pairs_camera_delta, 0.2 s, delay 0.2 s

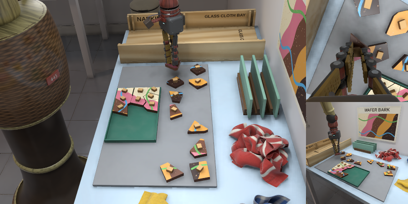R 73 -156 1259, 10 77 63, 42 55 -72, 13. Camera 768, -9 -77 -64

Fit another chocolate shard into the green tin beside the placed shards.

position x=-35 y=+29 z=-36 rotation rx=+3.8 ry=+30.3 rz=+25.4 grip=-2
